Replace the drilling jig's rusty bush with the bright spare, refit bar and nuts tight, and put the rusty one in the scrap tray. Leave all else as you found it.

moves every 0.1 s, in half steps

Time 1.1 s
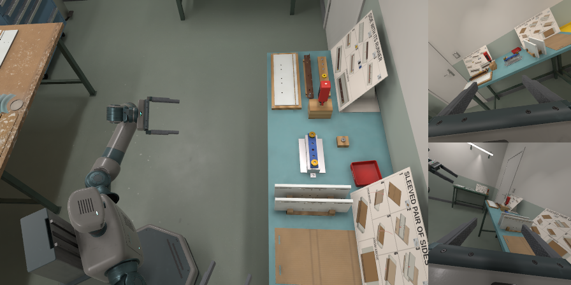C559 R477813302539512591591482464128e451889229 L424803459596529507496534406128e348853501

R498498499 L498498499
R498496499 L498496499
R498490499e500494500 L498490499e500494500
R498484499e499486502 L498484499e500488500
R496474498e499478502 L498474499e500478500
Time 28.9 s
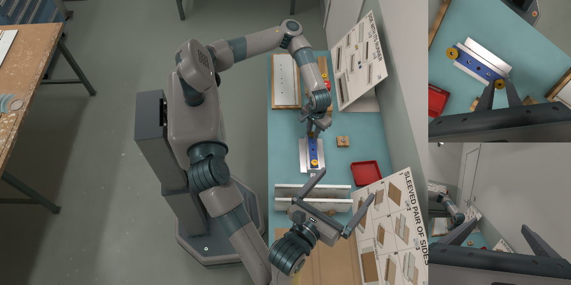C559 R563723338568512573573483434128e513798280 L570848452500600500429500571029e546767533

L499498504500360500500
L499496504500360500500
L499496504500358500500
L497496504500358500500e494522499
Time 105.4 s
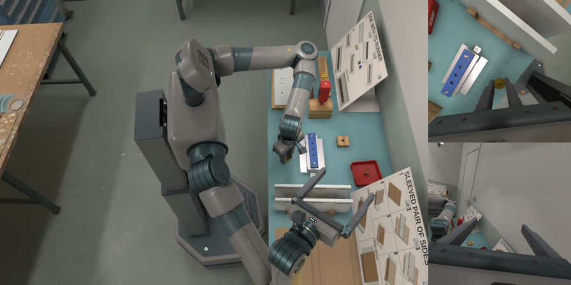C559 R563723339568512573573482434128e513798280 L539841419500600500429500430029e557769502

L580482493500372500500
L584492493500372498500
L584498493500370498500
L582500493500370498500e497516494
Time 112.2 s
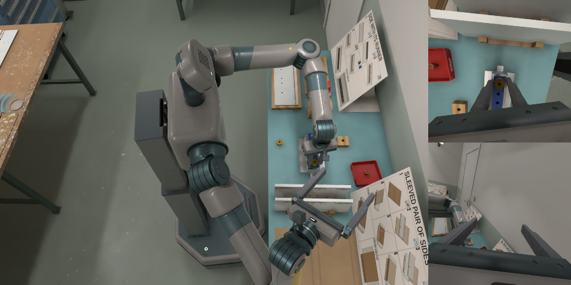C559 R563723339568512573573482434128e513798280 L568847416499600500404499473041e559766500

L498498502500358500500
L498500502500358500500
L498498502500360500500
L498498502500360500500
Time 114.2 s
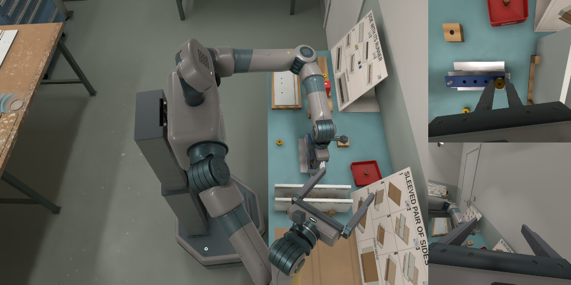C559 R563723339568512573573482434128e513798280 L568847416500600500496500400028e557773501

L498498502498640500500
L498498502500640500500
L498498502500642500500
L498498502498642500500e509466495
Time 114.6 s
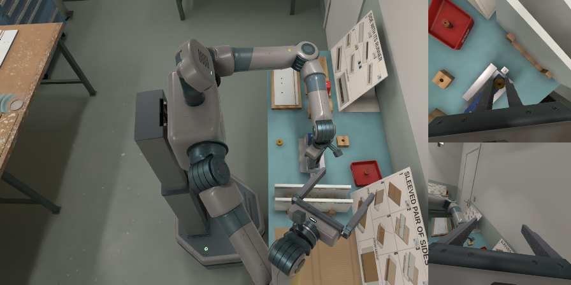C559 R563723339568512573573482434128e513798280 L568847416500600500424500435028e558768500

L498498502498642500500
L498498502498642500500
L498498502500642500500
L498498502500642500500
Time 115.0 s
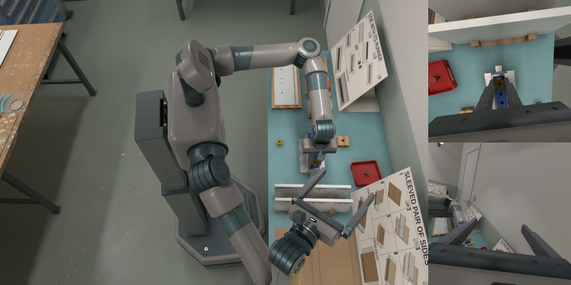C559 R563723339568512573573482434128e513798280 L568847416500600500401500514028e559763500

L498498502500640500500
L498498502500640500500
L498498502500640500500
L498498502498642500500
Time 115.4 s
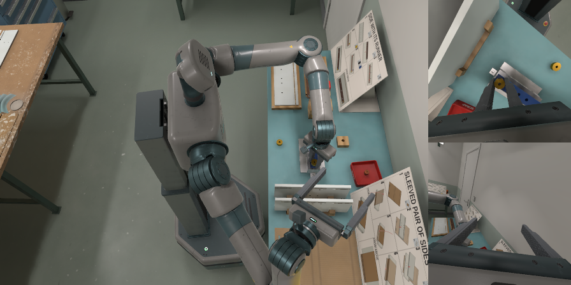C559 R563723339568512573573482434128e513798280 L568848416500600500444500583028e560760499

L498498502498642500500e503480492
L498498502498642500500
L498498502498642498500
L498498502498642498500
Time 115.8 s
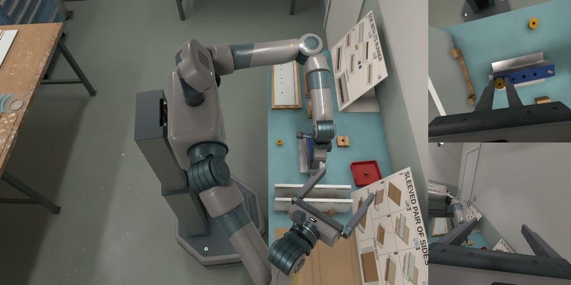C559 R563723339568512573573482434128e513798280 L568848416500600500524500597028e560756498

L498498502498642498500
L498498502500640500500
L498498502500634500500
L498498502500594500500
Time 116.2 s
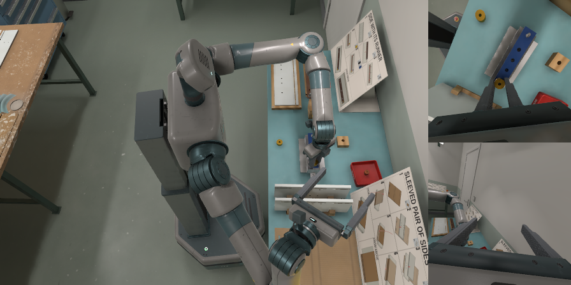C559 R563723339568512573573482434128e513798280 L568848416500600500588500548028e561753497

L498498502500550500500
hold
hold
hold
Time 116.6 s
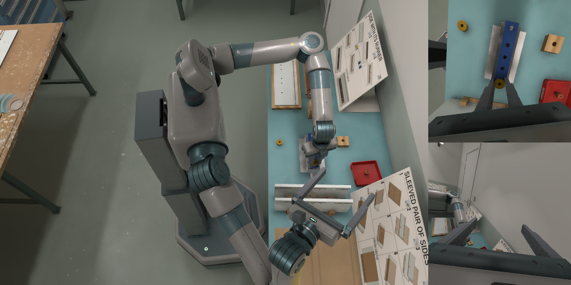C559 R563723339568512573573482434128e513798280 L568848416500600500596500528028e561753497

L498498502500454500513
L498498502500408500500e500504502
L498498502500370500500
L498498502500360500500
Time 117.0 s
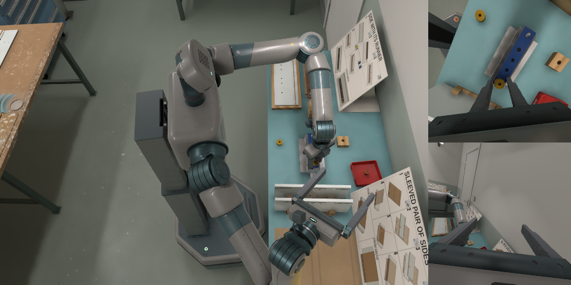C559 R563723339568512573573482434128e513798280 L568848416500600500577500564041e561753497

L498498502500358500500
L498498502500360500500
L498498502500360500500
L498498502500360500500
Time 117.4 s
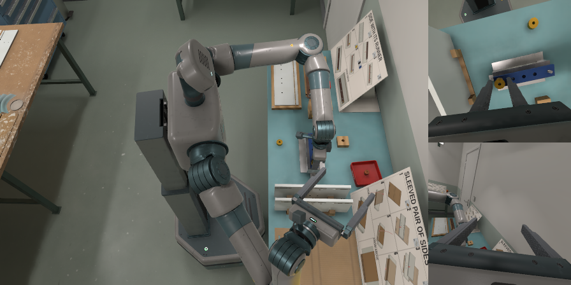C559 R563723339568512573573482434128e513798280 L568847416500600500504500600041e560757498

L498498502500358500500
L498498502500358500500
L498500502500358500500
L498498502500358500500e497516504
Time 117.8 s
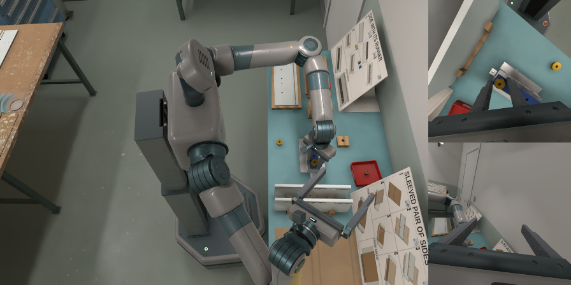C559 R563723339568512573573482434128e513798280 L568847416500600500428500570041e560761499

L498500502500360500500
L498498502500360500500
L498498502500360500500
L498498502500358500500
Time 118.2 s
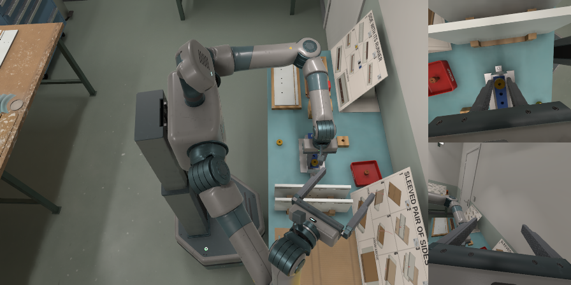C559 R563723339568512573573482434128e513798280 L568847416499600500400499494041e559764500

L498500502500358500500
L498498502500358498500
L498498502500358498500
L498498502500360500500
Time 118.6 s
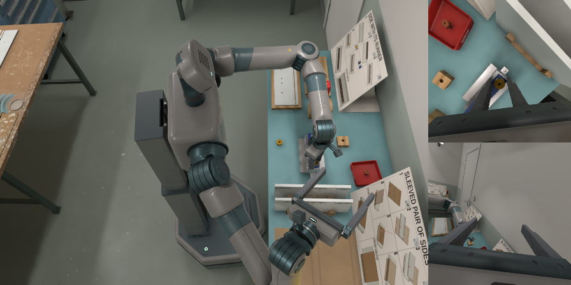C559 R563723339568512573573482434128e513798280 L568847416500600500438500421041e558769500

L498498502500360500500
L498500502500360500500
L498498502500358500500
L498500502500358500500e490532497
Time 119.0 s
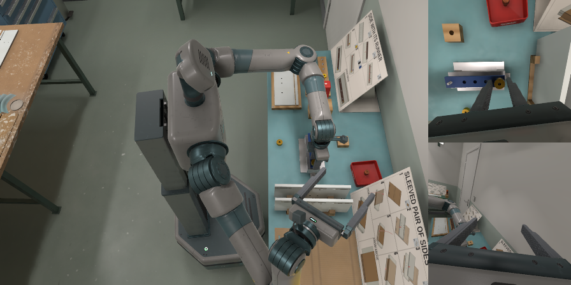C559 R563723339568512573573482434128e513798280 L568848416500600499517499401041e556775501

L498498502500358500500
L498500502500360500500
L498498502500360500500
L498498502500374500460
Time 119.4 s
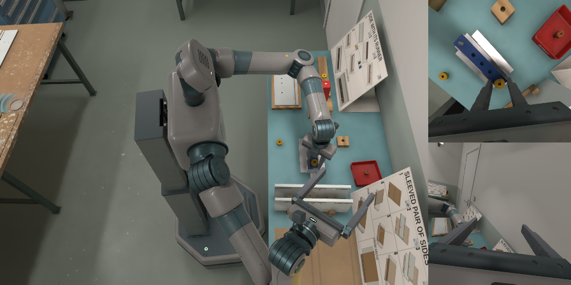C559 R563723339568512573573482434128e513798280 L568848416500600499584499446041e554781501

L498498502502450500500
L498498502500540500500e506482497
L498498502500610500500
L498498502500636500500
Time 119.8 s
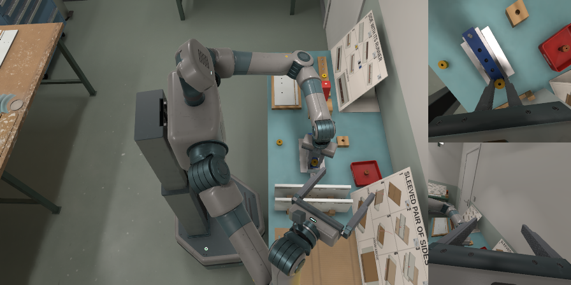C559 R563723339568512573573482434128e513798280 L568847416500600499585500447028e554780501

L498498502500642500500
L498498502500642500500
L498498502500642500500
L498500502500642500500
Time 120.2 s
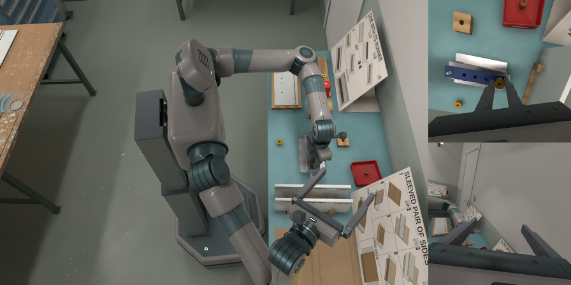C559 R563723339568512573573482434128e513798280 L568848416500600500517500401028e556774501

L498500502500640500500
L498498502498640500500
L498498502498640500500e509466495
L498498502498642500500
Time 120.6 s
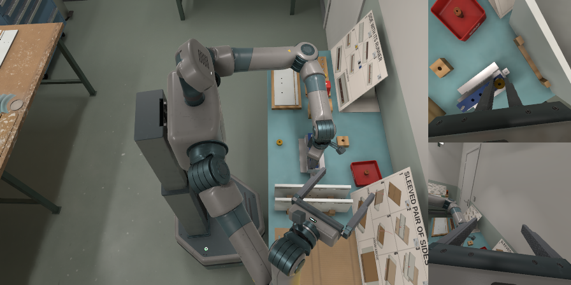C559 R563723339568512573573482434128e513798280 L568848416500600500439500421028e558769500

L498498502498642500500
L498498502498642500500
L498498502498642500500
L498498502498642500500
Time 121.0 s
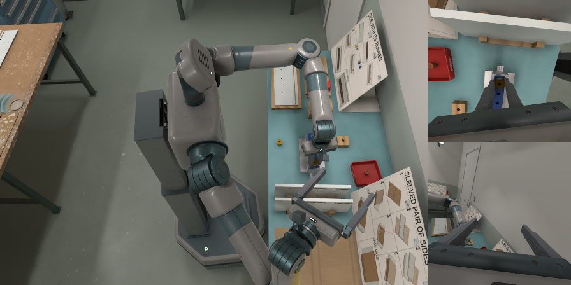C559 R563723339568512573573482434128e513798280 L568848416500600500400500493028e559764500

L498498502500642500500
L498498502500640498500
L498498502500640498500
L498498502498640500500
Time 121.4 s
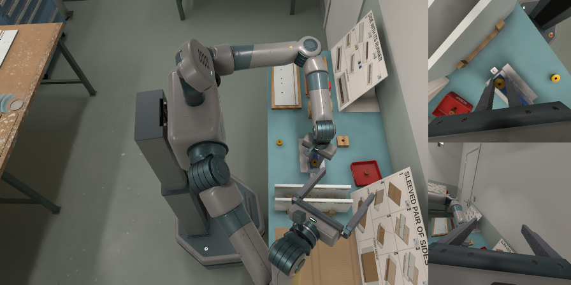C559 R563723339568512573573482434128e513798280 L568848416500600500428500569028e560760499

L498498502498642500500e505474493
L498498502498642500500
L498498502500642498500
L498498502498642498500
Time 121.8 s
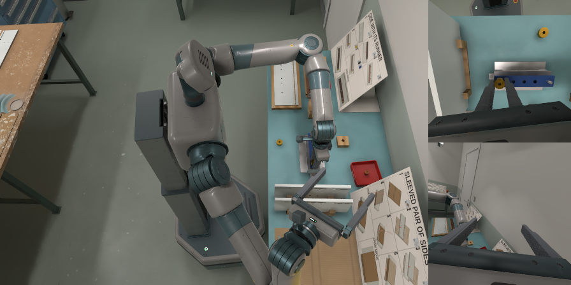C559 R563723339568512573573482434128e513798280 L568848416499600500503500600028e560756498

L498498502498642498500
L498498502498642500500
L498498502500642500500
L498498502500634500500
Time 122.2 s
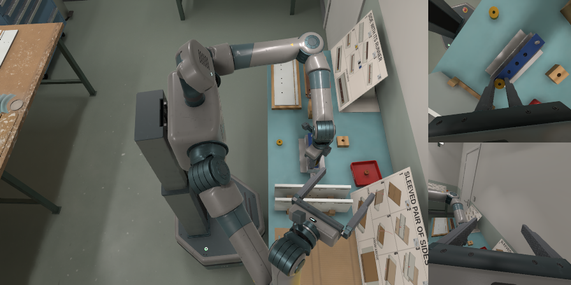C559 R563723339568512573573482434128e513798279 L568848416500600500569500572028e561754497

L498498502500594500500
L498498502500550500500
hold
hold
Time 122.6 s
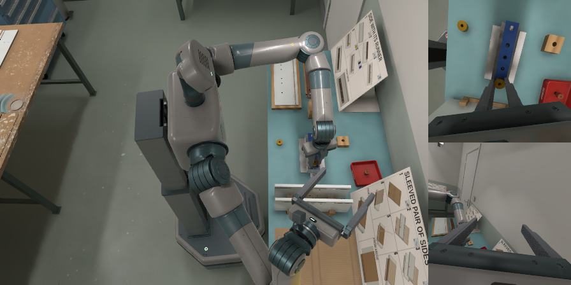C559 R563723339568512573573482434128e513798280 L568848416500600500596500527028e561753497

hold
L498498502500452500513e500500500
L498498502500406500500
L498498502500370500500
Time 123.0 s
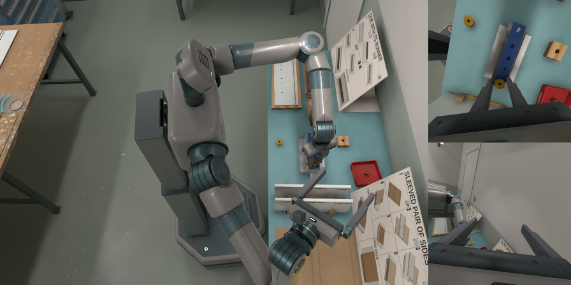C559 R563723339568512573573482434128e513798280 L568848416500600500588500548041e561753497

L498498502500362500500
L498498502500360500500
L498500502500358500500
L498500502500358500500
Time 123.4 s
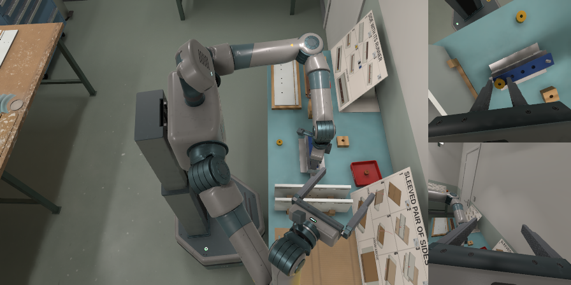C559 R563723339568512573573482434128e513798280 L568848416500600500525500597041e560756498

L498498502500358500500
L498498502500358500500e497516504
L498498502500358500500
L498498502500360500500
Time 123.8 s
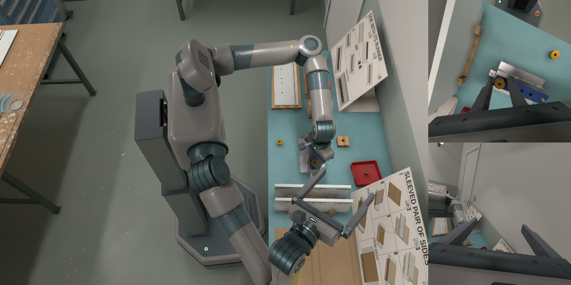C559 R563723339568512573573482434128e513798280 L568848416500600500444500583041e560759498

L498498502500360500500
L498498502500360500500
L498500502500358500500
L498500502500358500500
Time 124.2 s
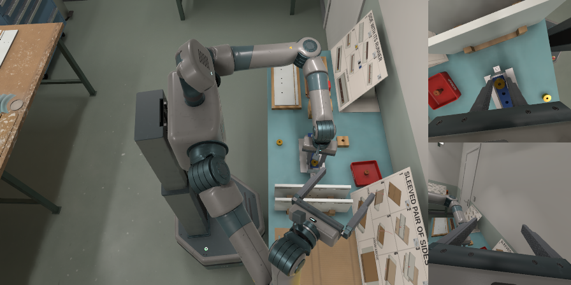C559 R563723339568512573573482434128e513798280 L568848416499600500401499514041e559763499

L498498502500358500500
L498498502500360500500
L498498502500360498500e496520501
L498500502500360500500
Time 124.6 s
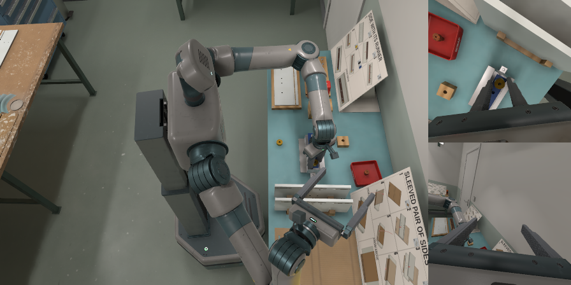C559 R563723339568512573573482434128e513798280 L568848416499600499417499444041e558768500

L498498502500358500500
L498498502500358500500
L498498502500358500500
L498498502502360500500
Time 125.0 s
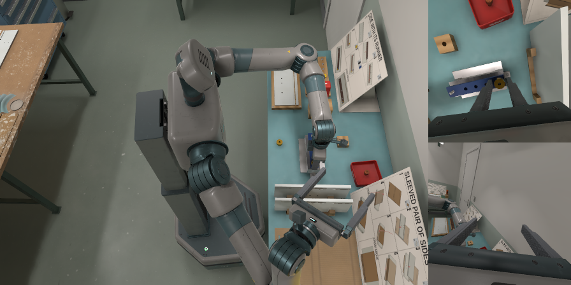C559 R563723339568512573573482434128e513798280 L568848416500600499496499400041e557773501

L498498502500358500500
L498500502500358500500
L498500502500358500500
L498498502500360500500e491532495
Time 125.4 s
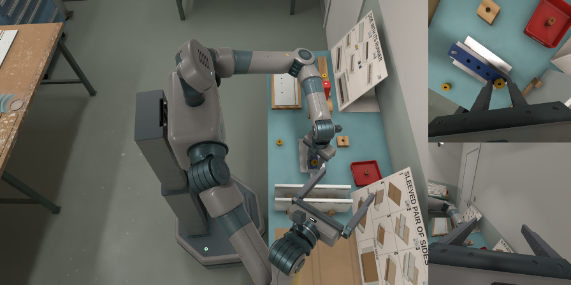C559 R563723339568512573573482434128e513798280 L568848416500600499572499430041e555779501

L498498502502374500460
L498498502502452500500
L498500502500542500500
L498500502500610500500
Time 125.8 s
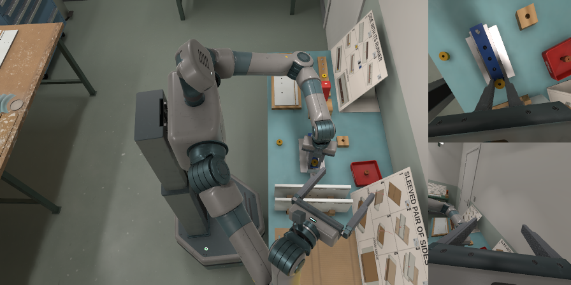C559 R563723339568512573573482434128e513798280 L568848416500600500593500463028e554781501

L498500502500636500500
L498500502500640500500
L498500502500642500500
L498500502500642500500
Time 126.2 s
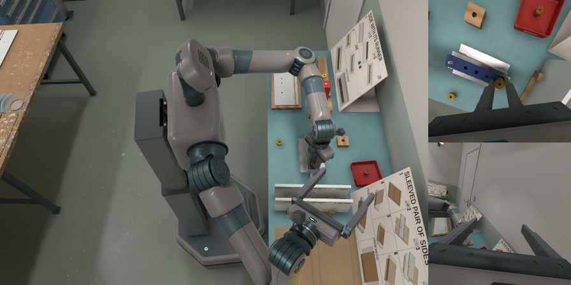C559 R563723339568512573573482434128e513798280 L568848416500600500538500407028e556776501

L498500502500642500500e511462495
L498500502500642500500
L498500502500642500500
L498500502498640500500
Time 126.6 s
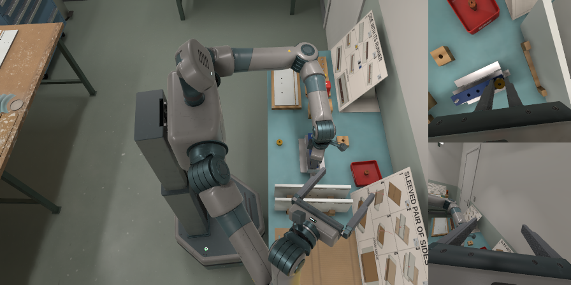C559 R563723339568512573573482434128e513798280 L568848416500600500456500410028e558769500

L498500502498640500500
L498500502498642500500
L498500502500642500500
L498500502500642500500
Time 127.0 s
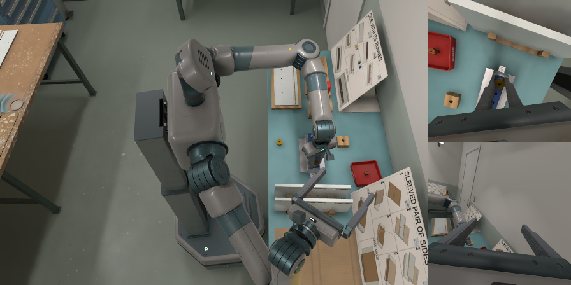C559 R563723339568512573573482434128e513798280 L568848416500600499404500472028e559765500

L498500502500640500500e507470493
L498500502500642500500
L498500502500642500500
L498500502498642500500
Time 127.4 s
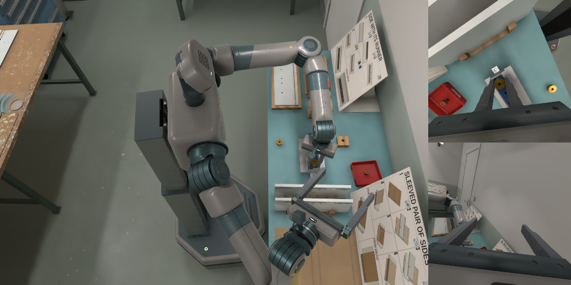C559 R563723339568512573573482434128e513798280 L568848416500600500415500553028e560760499

L498500502498640500500
L498500502498640498500
L498500502498642498500
L500500502500642498500
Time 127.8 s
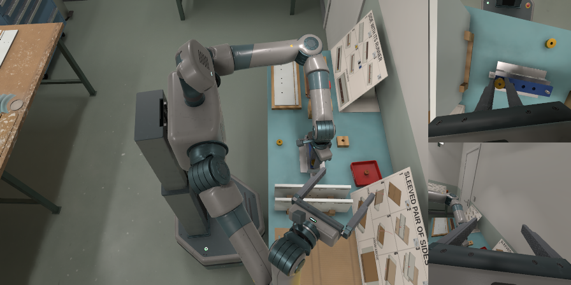C559 R563723339568512573573482434128e513798280 L568848416500600499482501598028e560757498

L500500502500642500500
L500498502500642500500e503478490
L498498502500642500500
L498500502500642498500
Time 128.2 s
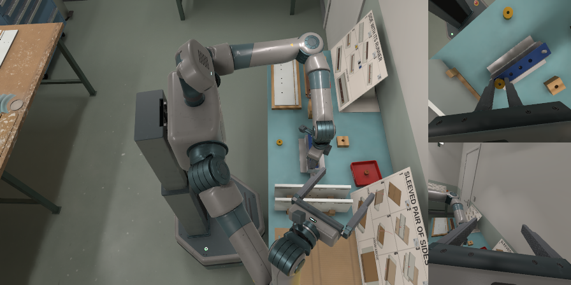C559 R563723339568512573573482434128e513798280 L568848416500600500562500579028e561754497

L498498502498632498500
L498498502498594500500
L498498502500550500500
hold
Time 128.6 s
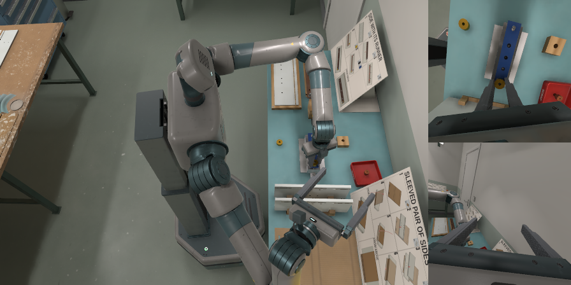C559 R563723339568512573573483434128e513798280 L568848416500600499596500529028e561752497

hold
hold
L498498502500454500513
L498498502500406500500
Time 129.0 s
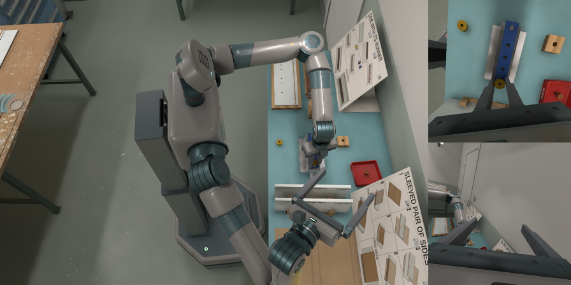C559 R563723339568512573573482434128e513798280 L568848416500600500595500532041e561752497

L498498502500370500500
L498498502500360500500e498516502
L498500502500360500500
L498500502500358500500
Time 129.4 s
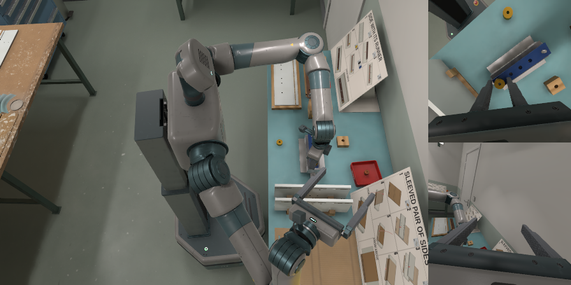C559 R563722339568512573573482434128e513798280 L568848416500600500544500590041e560755497

L498500502500358500500
L498498502500358500500e498518502
L498498502500360500500
L498498502500360500500
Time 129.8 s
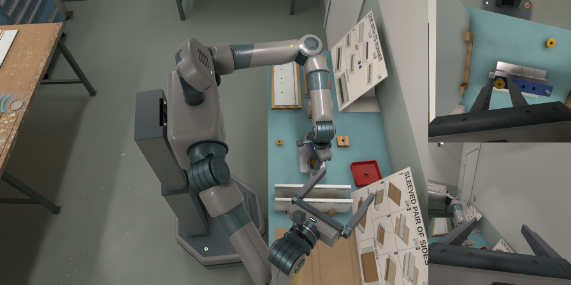C559 R563723339568512573573482434128e513798280 L568848416500600500463500593041e560758498

L498498502500360500500
L498498502500358500500
L498498502500358500500e497520504
L498498502500358500500
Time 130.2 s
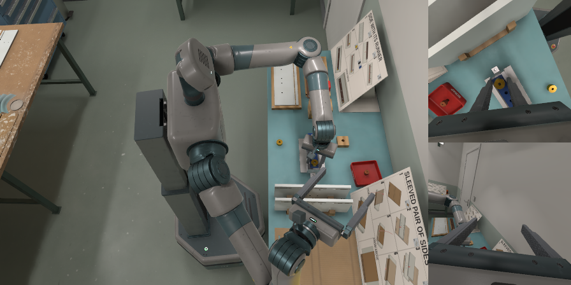C559 R563723339568512573573482434128e513798280 L568848416500600500406500534041e559762499

L498498502500360500500
L498498502500360500500
L498500502500358500500
L498500502500358500500
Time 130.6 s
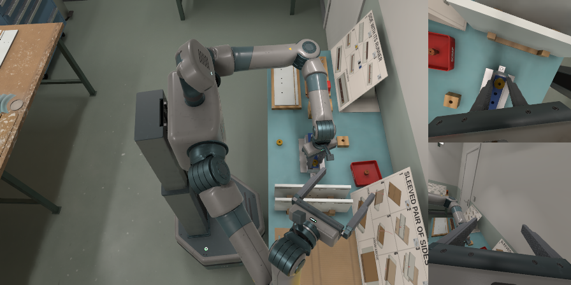C559 R563723339568512573573482434128e513798280 L568848416499600499411499454041e558766500

L498498502500358500500
L498498502500360500500
L498498502500360500500e494526499
L498500502500374500460
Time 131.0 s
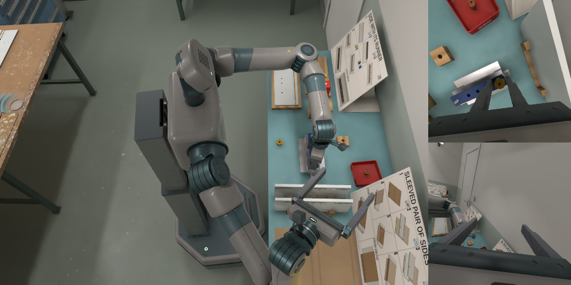C559 R563723339568512573573482434128e513798280 L568848416499600499475499403041e557771501

L498498502502450500500
L498498502500538498500
L498498502500604498500
L498498502500630498500
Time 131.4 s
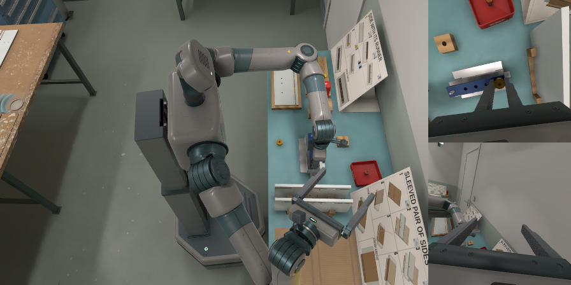C559 R563723339568512573573482434128e513798280 L568848416500600499477499403028e557771501

L498498502500636500500
L498498502500636500500
L498498502500636500500
L498498502500636500500e507470493
